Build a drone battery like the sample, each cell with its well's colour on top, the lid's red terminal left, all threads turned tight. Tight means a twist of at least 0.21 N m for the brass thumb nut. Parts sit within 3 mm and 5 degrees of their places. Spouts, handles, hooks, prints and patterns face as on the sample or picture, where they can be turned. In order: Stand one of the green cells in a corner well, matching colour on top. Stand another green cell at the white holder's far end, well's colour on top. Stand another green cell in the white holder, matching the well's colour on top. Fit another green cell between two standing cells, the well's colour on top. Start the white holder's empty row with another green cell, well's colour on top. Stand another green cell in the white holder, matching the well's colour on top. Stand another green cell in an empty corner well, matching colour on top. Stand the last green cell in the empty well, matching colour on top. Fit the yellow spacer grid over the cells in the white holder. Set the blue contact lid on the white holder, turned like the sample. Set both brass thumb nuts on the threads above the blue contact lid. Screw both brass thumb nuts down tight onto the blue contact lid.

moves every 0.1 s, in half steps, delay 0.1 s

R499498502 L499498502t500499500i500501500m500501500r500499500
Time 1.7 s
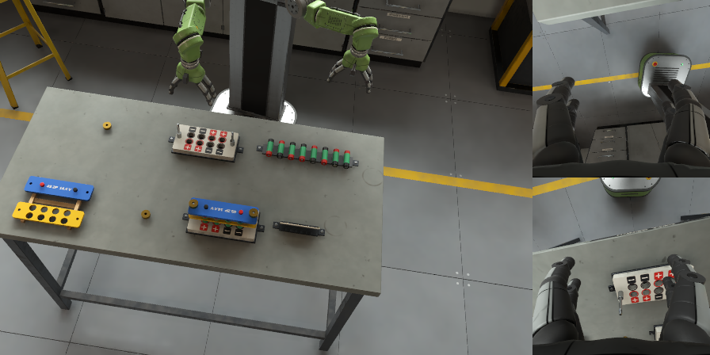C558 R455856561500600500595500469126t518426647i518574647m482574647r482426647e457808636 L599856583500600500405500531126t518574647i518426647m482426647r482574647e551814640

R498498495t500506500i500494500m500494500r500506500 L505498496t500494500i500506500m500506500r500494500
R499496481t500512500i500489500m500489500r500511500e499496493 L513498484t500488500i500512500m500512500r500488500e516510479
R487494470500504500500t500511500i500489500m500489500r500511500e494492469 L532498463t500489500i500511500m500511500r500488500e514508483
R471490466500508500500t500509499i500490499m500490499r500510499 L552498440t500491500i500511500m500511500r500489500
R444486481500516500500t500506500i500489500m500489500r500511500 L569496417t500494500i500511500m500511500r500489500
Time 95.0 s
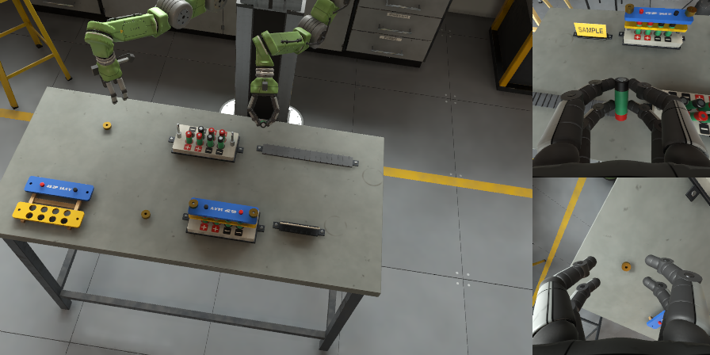C558 R389849554500600500549500413068t518458646i518542647m482542647r482458647e439806610 L511846525502563422400505502015t518516646i518485646m482485646r482516646e561836623

L368494527454496504500
L368494527454496504500
L366492526454496504500
L369492526452498503500
L374496526455498503500
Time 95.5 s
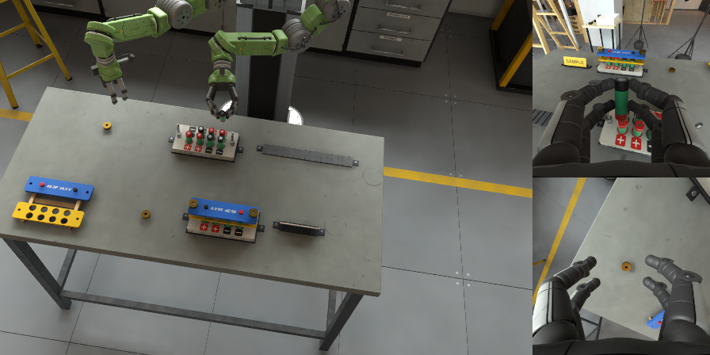C558 R389849554500600500549500413068t518458646i518542647m482542647r482458647e439806610 L476844531505526404400503496015t518516646i518485646m482485646r482516646e544838620

L384504523460498503500
L408518517467498502500
L436538512476498503500
L467562507487500502500
L490578501
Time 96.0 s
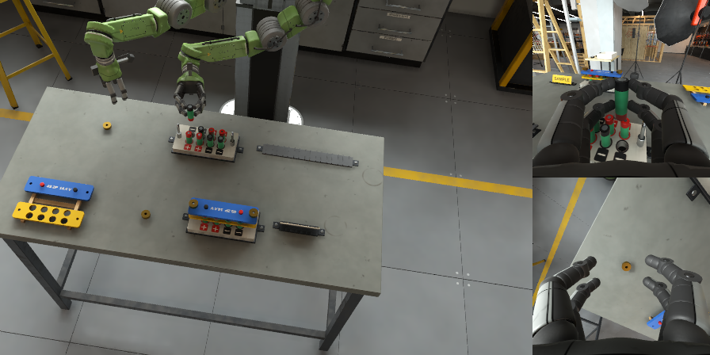C558 R389849554500600500549500413068t518458646i518542647m482542647r482458647e440806610 L454850535506500400400500494015t518516646i518485646m482485646r482516646e523835618

L504582500500500500500
L506572501
L503554502
L502536501
L502518501
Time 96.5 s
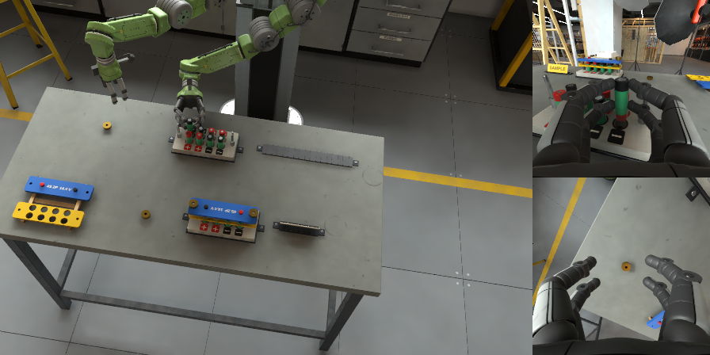C558 R389849554500600500549500413068t518458646i518542647m482542647r482458647e440806610 L454867535506500400400500494015t518516646i518485646m482485646r482516646e517833616

hold
hold
hold
hold
hold
Li500516494m500517493r500480491
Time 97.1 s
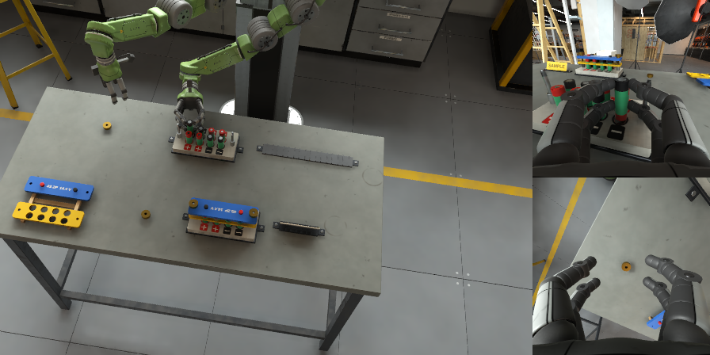C558 R389849554500600500549500413068t518458646i518542647m482542647r482458647e440806610 L454868535506500400400500494015t518516646i518485646m482485646r482516646e517833616

L503502502
L504506500
L504508500
L502508501
L503510502e487486495
L503510502
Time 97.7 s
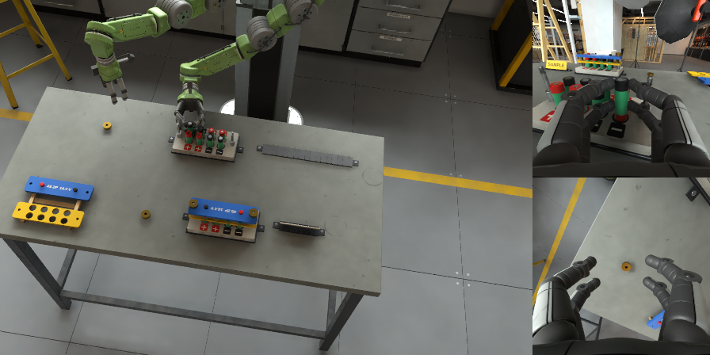C558 R389849554500600500549500413068t518458646i518542647m482542647r482458647e440806610 L454870535506500400400500494015t518516646i518485646m482485646r482516646e515832615

L503510502
L502510501
L502508501
L503508502
hold
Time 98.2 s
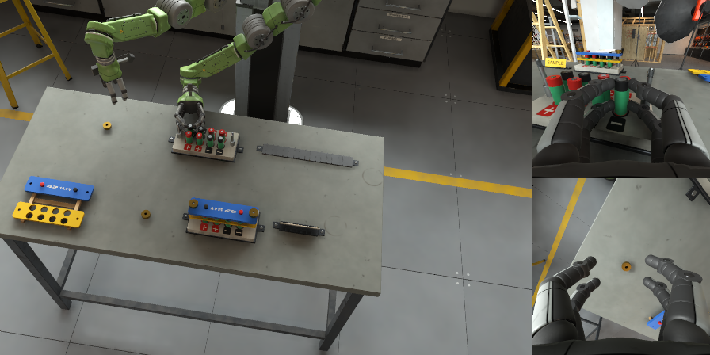C558 R389849554500600500549500413068t518458646i518542647m482542647r482458647e440805610 L454873535506500400400500494015t518516646i518485646m482485646r482516646e512829614

hold
hold
L503498502
hold
hold
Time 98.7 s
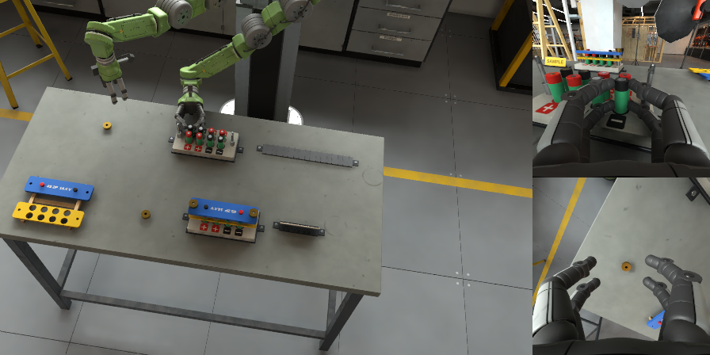C558 R389849554500600500549500413068t518458646i518542647m482542647r482458647e440805610 L454874535506500400400500494015t518516646i518485646m482485646r482516646e511829614

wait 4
L506496501
hold
hold
L503498502
Lt500492497i500510496m500511496r500488495
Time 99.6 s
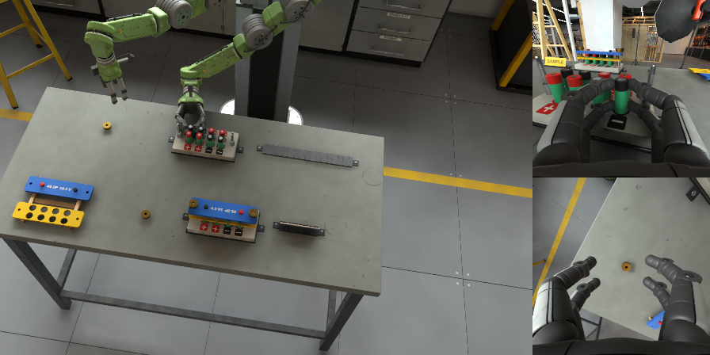C558 R389849554500600500549500413068t518458646i518542647m482542647r482458647e440805610 L454874535506500400400500494015t518516646i518485646m482485646r482516646e512829614

Lt500499500i500502500m500502500r500498500
Lt500501500i500499500m500499500r500501500
Lt500502500i500499500m500499500r500501500
Lm500499500
hold
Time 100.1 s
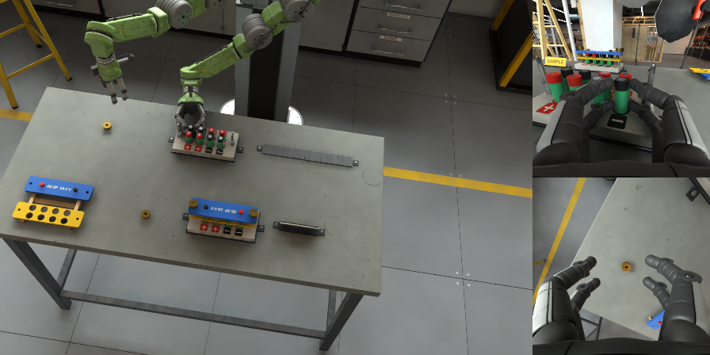C558 R389849554500600500549500413068t518458646i518542647m482542647r482458647e440805610 L454874535506500400400500494020t518518646i518483646m482483647r482518646e512829614

R502498501500496500500 L503496504
R502498497500488500500 L503492506
R499500490500474500500 L502484513
R495500484500454500500 L502470517
R492500477500434500500 L503448520t500499500
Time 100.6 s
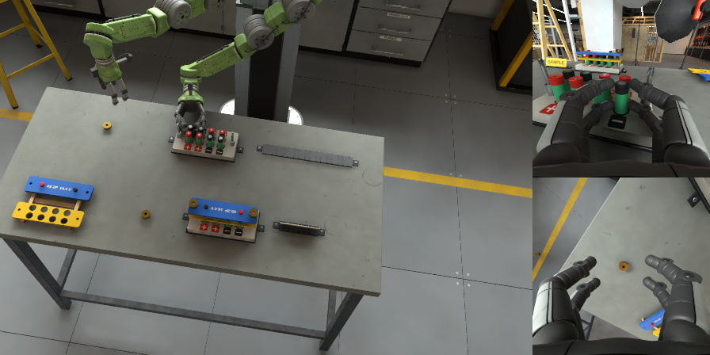C558 R388849551501600500569500427068t518458646i518542647m482542647r482458647e439804608 L454870537506501400400500494019t518518646i518483646m482482647r482518646e515832616

R490500469499418502500 L503424520t500501500i500498500m500498500r500501500
R488502464499408502500 L505408516
R487502461497402501500 L509400509498498503500
R486502463497400501500e479488468 L523410499500490509500r500501500
R486502463499402502500e479494468 L544430483501480519500
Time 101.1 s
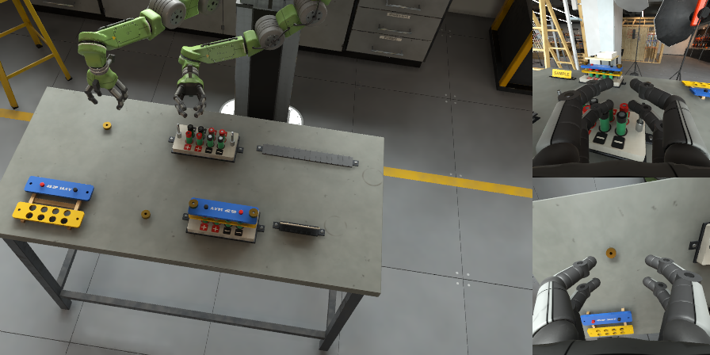C558 R385850543501600500600499493068t518458646i518542647m482542647r482458647e434799601 L456849539508501400400497492022t518519646i518481646m482481647r482519646e525834620

R486502463499402502500e480494466 L568456469502470529500
R486502463499402502500e480492466 L589482456504460539500e500496488
R488500464497408501500 L601494446505454544500
R491498467497418501500 L608498441506452547500
R493498476499434502500 L610500442508452548500
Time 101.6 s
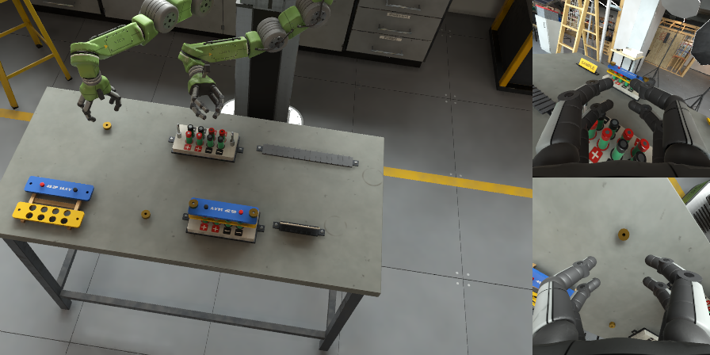C558 R381851533501600500573499568068t518458646i518542647m482542647r482458647e429795593 L478844528538514409415467459022t518519646i518481646m482481647r482519646e527833614

R494500485499454502500 L612502443507450550500
R499498493499472502500 L610500442507450550500
R500498500 L610500442508452548500
L612498443508452548500
L614498447508452548500
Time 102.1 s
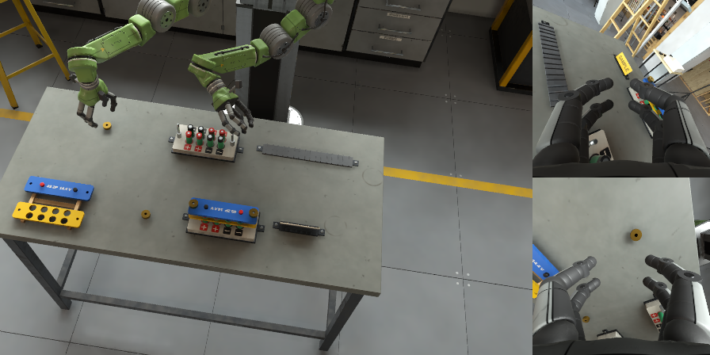C558 R380851530500600500555500584068t518458646i518542647m482542647r482458647e428793591 L507846513561541432459443429022t518519646i518481646m482481647r482519646e531830602

L614500456508452548500
R503498502500500500500 L615500470508452548500
L618498485508452548500
L623498497508452548500
L623500504509452546500
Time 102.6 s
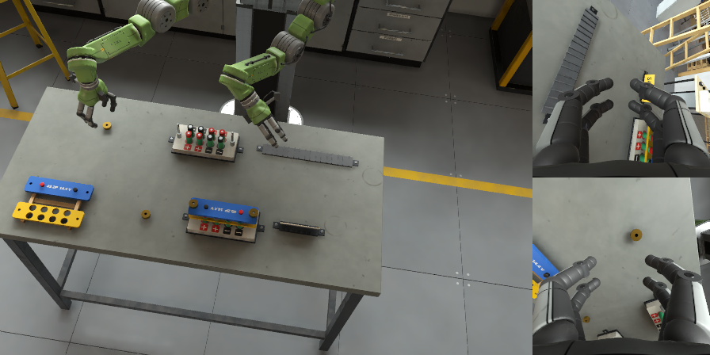C558 R380852530500600500555500584068t518458646i518542647m482542647r482458647e428793591 L536847507559572462517443419022t518519646i518481646m482481647r482519646e542826591

L624500507509454546500
L622498506506454547500
Re497524496 L624500507508452548500e574470477
L624500507509452546500
L626502508509452546500
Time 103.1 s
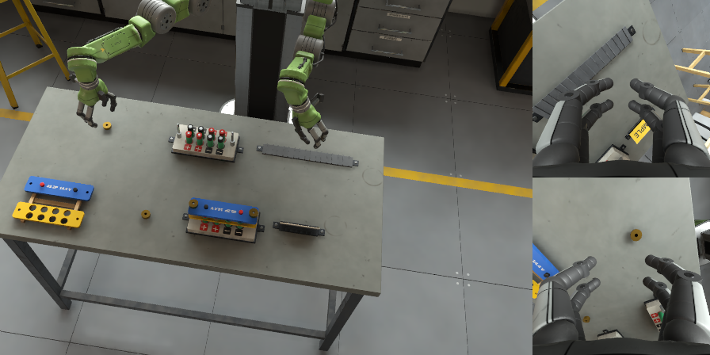C558 R380851530500600500555500584068t518458646i518542647m482542647r482458647e428796591 L567848509534593488568467435022t518519646i518481646m482481647r482519646e560821585

L623502509507454545500
L612500508506458542500
L593500506506466535500
L565502506503476523500
L538500505502486513500
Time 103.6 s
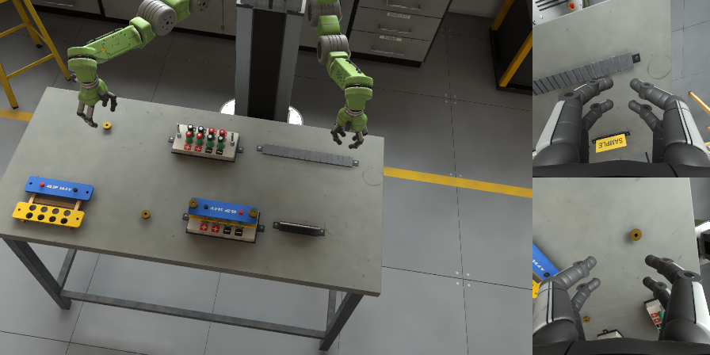C558 R380851530500600500555500584068t518458646i518542647m482542647r482458647e428796591 L591849510503600500592498461022t518519646i518481646m482481647r482519646e578815581

L516498504
hold
hold
hold
hold
